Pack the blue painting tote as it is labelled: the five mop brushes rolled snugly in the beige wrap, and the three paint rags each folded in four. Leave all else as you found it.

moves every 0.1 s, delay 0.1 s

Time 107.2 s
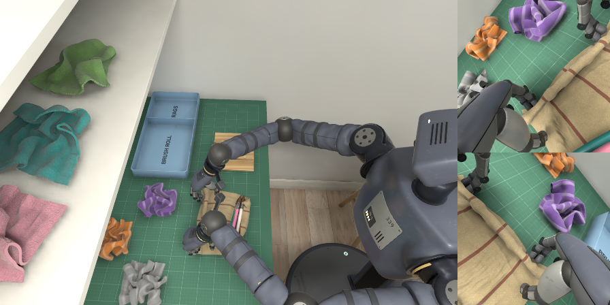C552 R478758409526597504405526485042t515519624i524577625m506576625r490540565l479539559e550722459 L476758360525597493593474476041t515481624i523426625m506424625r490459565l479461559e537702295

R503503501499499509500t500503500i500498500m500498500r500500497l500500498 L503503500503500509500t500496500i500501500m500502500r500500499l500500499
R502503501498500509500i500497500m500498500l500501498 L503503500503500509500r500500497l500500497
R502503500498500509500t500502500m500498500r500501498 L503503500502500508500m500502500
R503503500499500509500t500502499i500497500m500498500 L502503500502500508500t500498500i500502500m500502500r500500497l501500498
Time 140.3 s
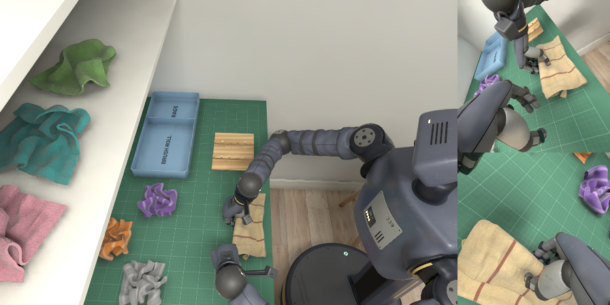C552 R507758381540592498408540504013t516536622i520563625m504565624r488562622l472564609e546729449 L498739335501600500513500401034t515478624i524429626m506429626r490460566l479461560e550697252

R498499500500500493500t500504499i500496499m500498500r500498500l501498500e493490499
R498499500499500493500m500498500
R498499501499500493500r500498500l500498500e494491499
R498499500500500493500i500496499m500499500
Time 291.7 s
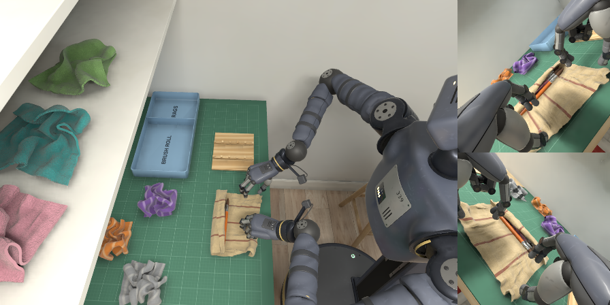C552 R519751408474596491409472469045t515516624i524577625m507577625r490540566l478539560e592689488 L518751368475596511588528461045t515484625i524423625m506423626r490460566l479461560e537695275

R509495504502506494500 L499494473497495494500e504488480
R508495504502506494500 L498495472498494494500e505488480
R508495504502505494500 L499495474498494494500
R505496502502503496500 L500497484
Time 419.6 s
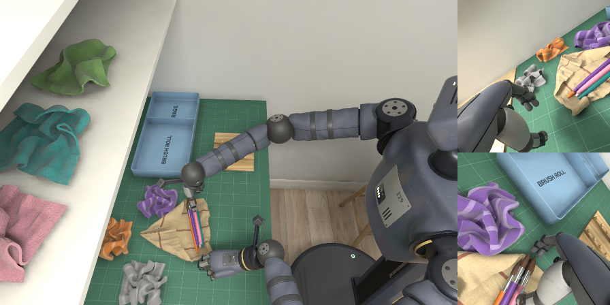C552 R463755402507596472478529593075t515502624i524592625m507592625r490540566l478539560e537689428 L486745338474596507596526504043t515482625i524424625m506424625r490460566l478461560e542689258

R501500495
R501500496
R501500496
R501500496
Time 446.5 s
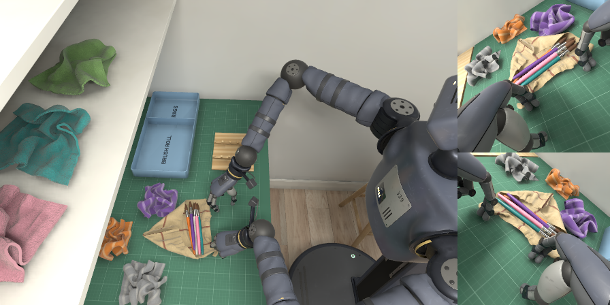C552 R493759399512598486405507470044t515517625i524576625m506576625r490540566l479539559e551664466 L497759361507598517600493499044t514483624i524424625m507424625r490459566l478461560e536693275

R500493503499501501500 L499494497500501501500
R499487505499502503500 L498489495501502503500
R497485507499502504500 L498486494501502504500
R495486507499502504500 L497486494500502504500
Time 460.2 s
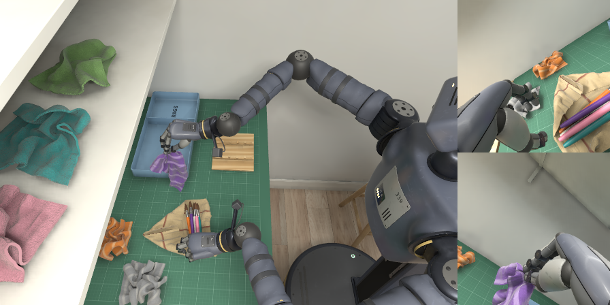C552 R447698415443582501418443501000t515537625i524547625m506549627r490542556l478542551e554657468 L469743351469595507595531504045t514483624i524423625m507423625r490459566l478461560e534688273

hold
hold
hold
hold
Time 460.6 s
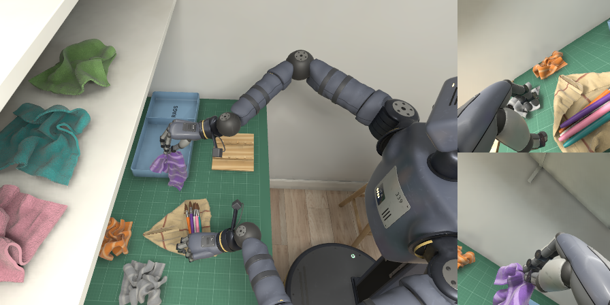C552 R447698415443582501418443501000t515537625i524547625m506549627r490542556l478542551e554657468 L469743351469595507595531504045t514483624i524423625m507423625r490459566l478461560e534688273

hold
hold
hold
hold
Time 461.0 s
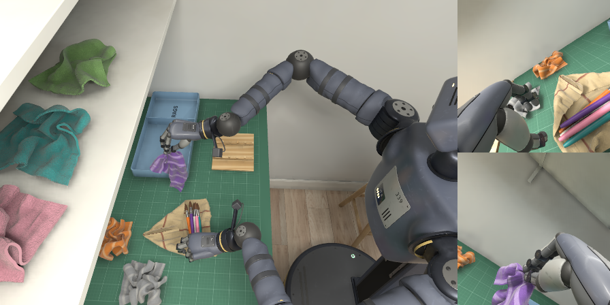C552 R447698415443582501418443501000t515537625i524547625m506549627r490542556l478542551e554657468 L469743351469595507595531504045t514483624i524423625m507423625r490459566l478461560e534688273

R516497502500499500500
R531494504500498500500e519495519
R538492506e524493522
R538494506500498500500
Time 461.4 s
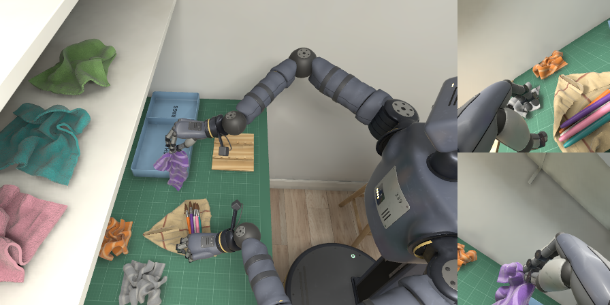C552 R453697416443582500418443500000t515537625i524547625m506549627r490542556l478542551e558656472 L469743350469595507595531504045t514483624i524423625m507423625r490459566l478461560e534688273

R537496504
R536496504500498500500
R536498503500498499500
R536500502500498499500e523498514
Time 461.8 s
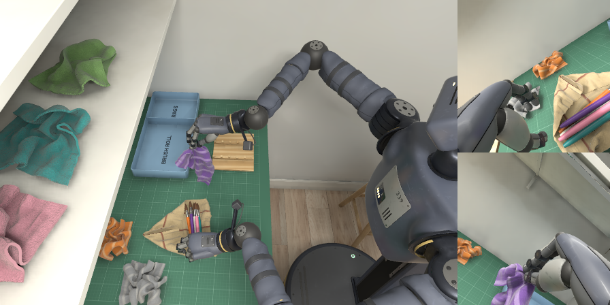C552 R470695418442582499418442498000t515537625i524547625m506549627r490542556l478542551e569656481 L469743350469595507595531504045t514483624i524423625m507423625r490459566l478461560e534688273

R535502501500498498500
R532505500500498497500
R531508500
R530509500501499497500
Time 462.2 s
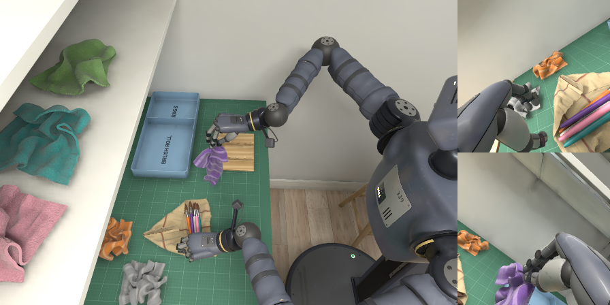C552 R485696418444583497417444496000t515537625i524547625m506549627r490542556l478542551e578656487 L469743350469595507595531504045t514483624i524423625m507423625r490459566l478461560e535687273

R530509499500498497500
R530510498500498497500
R529513498500498497500
R527516498500498497500
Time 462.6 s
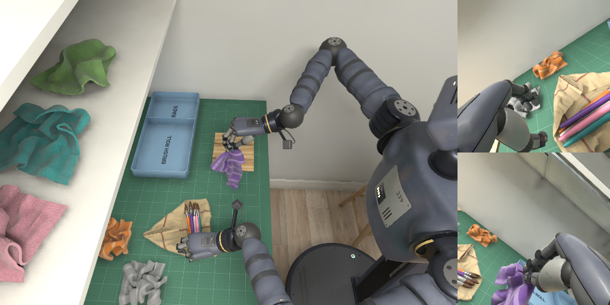C552 R498700418447585496415447494000t515537625i524547625m506549627r490542556l478542551e586659490 L469743351469595507595531504045t514483624i524423625m507423625r490459566l478461560e535687273

R521519497501499496500
R515521496501500495500e497501498
R508524495500500494500
R504525495500500494500
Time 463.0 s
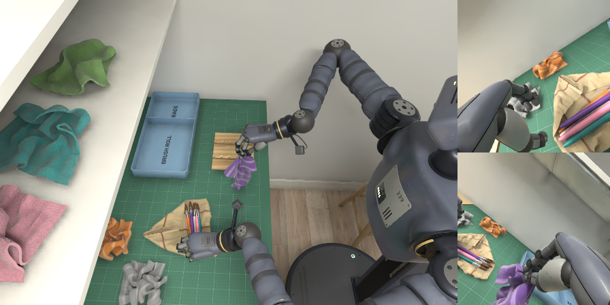C552 R508708417453588496412452492000t515537625i524547625m506549627r490542556l478542551e590662491 L469742351469595507595531504045t514483624i524423625m507423625r490459566l478461560e535687273

R503526496501500494500
R502526496501500495500
R501526496501500495500
R501526495500500495500e486503495
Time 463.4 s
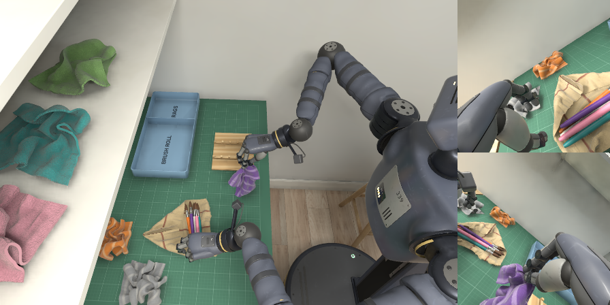C552 R510720415460592497409460492000t515537625i524547625m506550627r490542556l478542551e585664490 L469743351469595507595531504045t514483624i524423625m507423625r490459566l478461560e535687273

R501526495500500495500
R501526495501500495500
R501526496501500494500
R502526496500500495500
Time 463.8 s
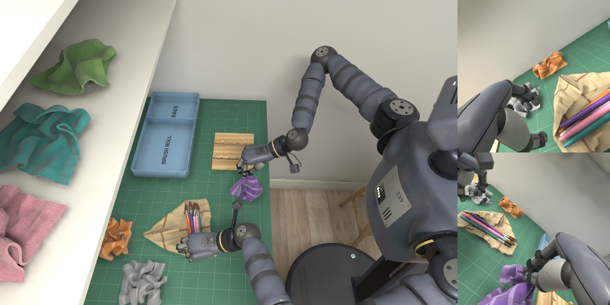C552 R510731413467594497406467491000t515537625i524547625m506550627r490542556l478542551e579666487 L469743350469595507595531504045t514483624i524423625m507423625r490459566l478461560e535687273

R502526495500500495500
R502526495501500495500
R501525496501500495500e486506491
R501524496500500495500e488506492
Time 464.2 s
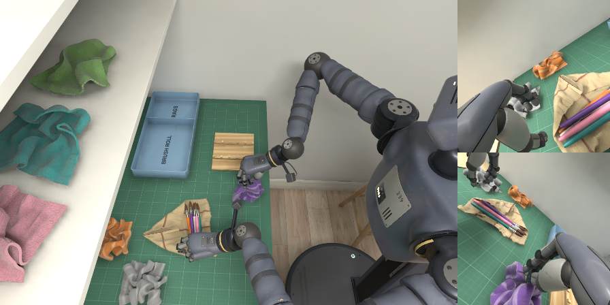C552 R511743411475597498404475491000t515538625i524547625m506550627r490542556l478542551e574670484 L469743351469595507595531504045t514483624i524423625m507423625r490459566l478461560e535687273

R501515497500500497500e493505495
Re497501498
hold
R500499500
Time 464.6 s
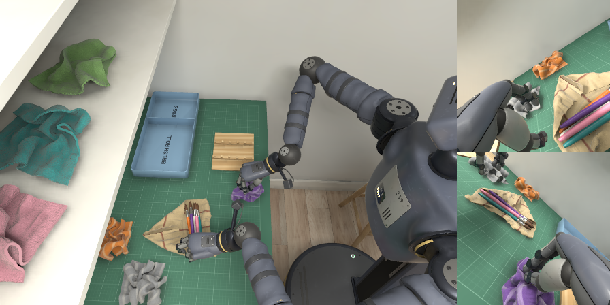C552 R512750410479598498403479491000t515538625i524547625m506550627r490542556l478542551e570672482 L469743351469595507595531504045t514483624i524423625m507423625r490459566l478461560e535687273

hold
Rt501512496
Rt500508497i499500500m500497497r500499502l500499501
Rt500503498i501509502m500504498r500499504l501498506
Rt500500499i499509501m500507499r500499506l501498505
Rt500499499i500510500m500507499r500499505l501499507
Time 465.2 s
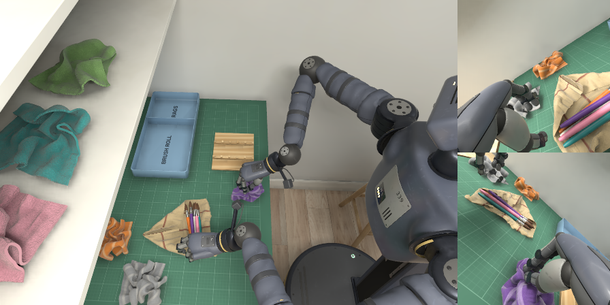C552 R512749410479598498403479491000t515538625i524549625m507551626r490541558l478541552e570672482 L469743351469595507595531504045t514483624i524423625m507423625r490459566l478461560e535687273

Rt500497500i500508500m500505500r500500502
Ri501505499m500502500r500500502
R500500500t500499500i500501499r500500502
Rt500498500i500501499m500502500
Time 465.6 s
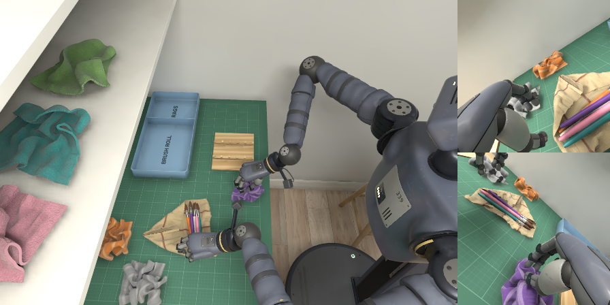C552 R512749410479598498403479491006t515537624i524558626m506558625r490541563l479539559e570672482 L469743351469595507595531504045t514483624i524423625m507423625r490459566l478461560e535687273

Ri500501500r500500502
Rt500496500i500504500m500504500
Rr500499501
hold
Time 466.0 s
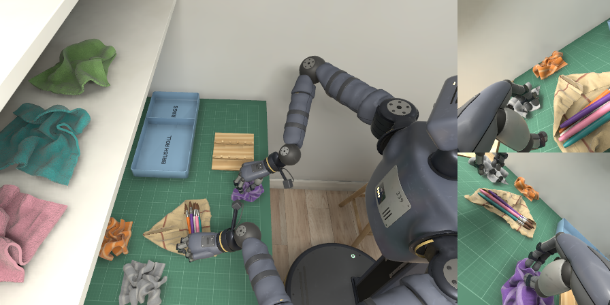C552 R512749410479598498403479491011t515534624i524560625m506561625r490541565l479539559e570672482 L469743351469595507595531504045t514483624i524423625m507423625r490459566l478461560e535687273

hold
Rt500497500i500503500m500502500
hold
Rt500495500i500505500m500504500
hold
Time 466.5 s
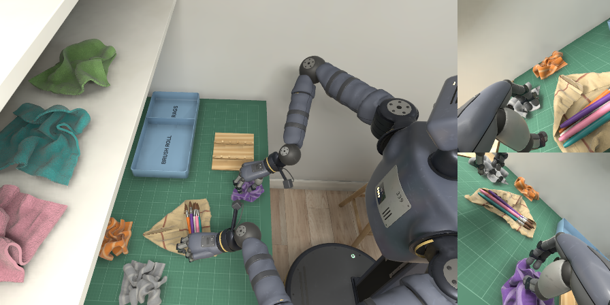C552 R512749410479598498403479491018t515530624i524564625m506563625r490540566l479539559e570672482 L469743351469595507595531504045t514483624i524423625m507423625r490459566l478461560e535687273

hold
Rm500501500
Rt500497500i500502500m500503500
hold
Rt500495500i500504500m500505500
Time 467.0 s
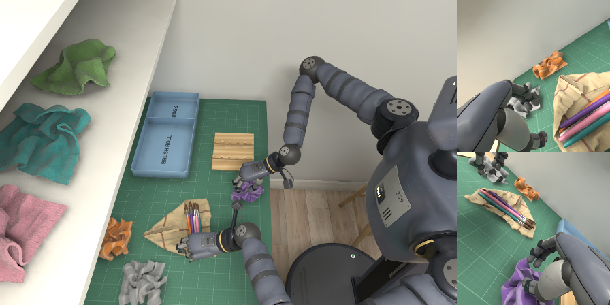C552 R512749410479598498403479491026t515526624i524567625m506567625r490540566l479539559e570672482 L469743351469595507595531504045t514483624i524423625m507423625r490459566l478461560e535687273

hold
hold
hold
R499497500i500501500
R498488500500501500500
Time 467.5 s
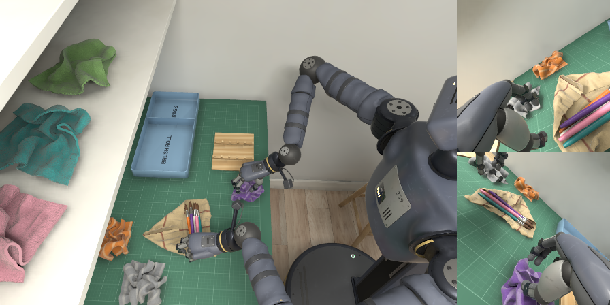C552 R512749410479598498403479491034t515522624i524571625m507571625r490540566l479539559e570672482 L469743351469595507595531504045t514483624i524423625m507423625r490459566l478461560e535687273

R496478500500502500500t500499500i500501500m500501500
R493475499500502500500
R487478497500502500500i500501500
R477485492500502501500
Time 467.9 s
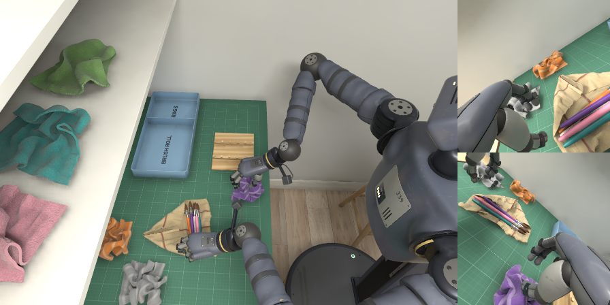C552 R510742410479598498402479493035t515522624i524572625m507572625r490540566l479539559e570668482 L469743351469595507595531504045t514483624i524423625m507423625r490459566l478461560e535687273

R468492488500503503500t500499500m500501500e477497484
R463498486500503504500e473499479
R462501485500502504500i500501500e474501478
R462503485500502504500e476505478
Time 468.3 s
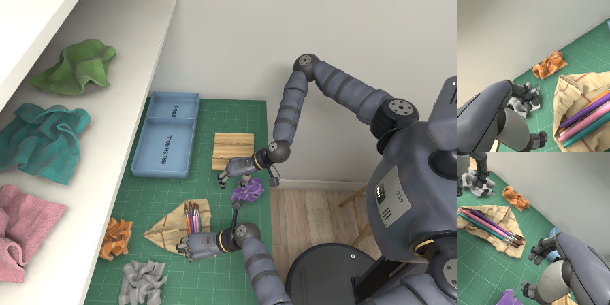C552 R497738405476597499403476497036t515521624i524573625m507573625r490540566l479539559e562666476 L469743350469595507595531504045t514483624i524423625m507423625r490459566l478461560e535687273

R462503486500502505500t500499500e477507476
R462503485500502505500e478507475
R463503485500503504500m500501500e479507474
R463503485500503504500e481509474
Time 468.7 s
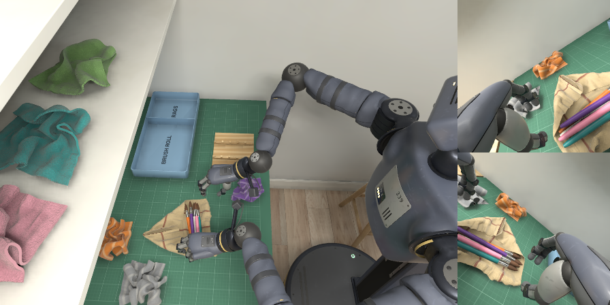C552 R480739399470595500405470500038t515521624i524573625m507573625r490540566l479539559e551669466 L469742351469595507595531504045t514483624i524423625m507423625r490459566l478461560e535687273

R462502486500502504500t500499500i500501500e482508473
R462503486500502504500e483508472
R467502487500502504500e487508476
R482501492e493505486
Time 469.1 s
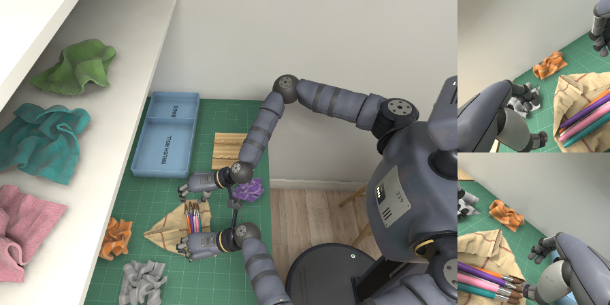C552 R463740393465594502406465503039t515520624i524574625m507574625r490540566l479539559e543672454 L469743351469595507595531504045t514483624i524423625m507423625r490459566l478461560e535687273

hold
hold
hold
hold
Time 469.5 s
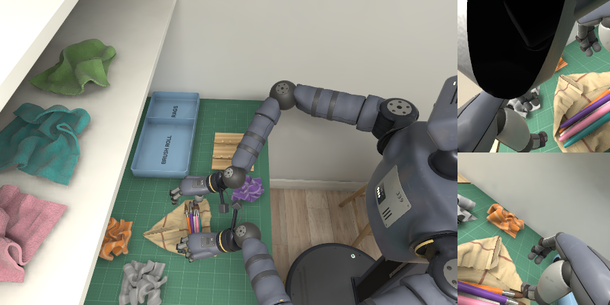C552 R459741391463593502407463504040t514520624i524574625m507574625r490540566l479539559e542673451 L469743350469595507595531504045t514483624i524423625m507423625r490459566l478461560e535687273

R498501500499503499500 L502499486499504499500
R498501499498505498500 L504498473499508498500
R498500498498506497500t501505500i499498500m500498500l500500499 L504497466499510498500e513486464
R498499498499506497500t501500500i500501500m499500500l500499500 L504497467498510498500i500501500m500501500
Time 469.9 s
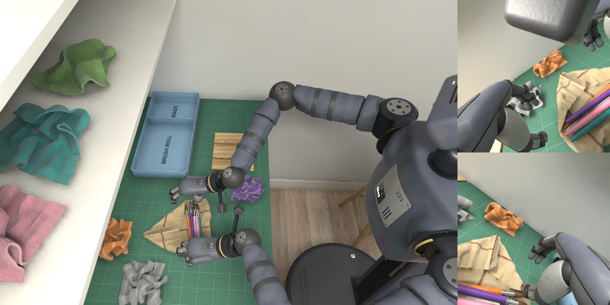C552 R458741391465593502407465508040t514520624i524574625m507574625r490540566l479539559e541674450 L470742345471595508595530498045t515483624i524423625m507423625r490459566l479461560e537686266

R497500498498506497500t501504500i500498500m500498500 L504497468498510497500
R497502499497507497500t500499500i500501500m500499500l500500501 L505497472499509497500
R497503496495510496500t500504500i500498500m500497500l500500499 L504497479499506499500
R496503494494513495500t500499500m500499500l500501500 L503498486499504499500
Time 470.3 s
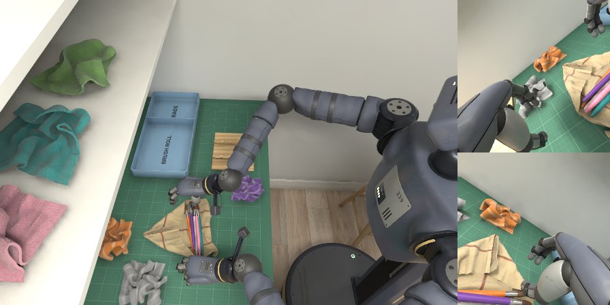C552 R457741390469595502407469518035t515522624i524573625m506573625r490540566l479539559e540674446 L472741332475596510595526483044t515483624i524424625m507424625r490459566l479461560e543680253

R495504493493514494500t500503500m500498500e493503481 L503499490499503499500
R495504493492514494500t500499500i500498500m500500501l500500501e493502481 L503499491498503499500
R495504493492514495500t500503500i500499500m500498500l501500500 L503499491498503499500
R495504493492514495500t500499500i500499500m500499500 L503499490499503499500
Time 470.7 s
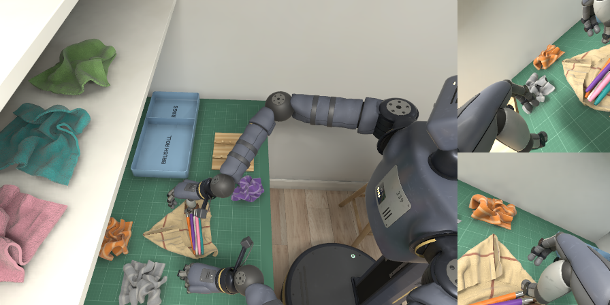C552 R455743387477597497410480540032t515524624i524572625m506571625r490540566l478539559e537676439 L473741326477597509594525478044t515483624i524424625m507424625r490459566l479461560e546678248

R495504493492514494500t500503500i500499500m500498499 L504499490499503500500
R496504493493514494500t500498500i500501500m500500499 L504499490499503500500e505492493
R496505492493514494500t500503500i500499500m500498499 L503498491499503499500e504491494
R495504493492515495500t499500500i500498500m500500501 L503498491499503499500
